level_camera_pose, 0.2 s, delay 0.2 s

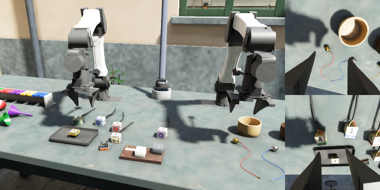R -224 354 864, -6 99 -12, 99 5 -12, 57. L 345 333 756, -2 100 0, 99 2 -14, 75. Camera 1246, 0 34 94, 100 0 0
R444588466494599488599505488057 L586583439498600500599502486075

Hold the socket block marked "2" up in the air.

R458590453492598483599506487053
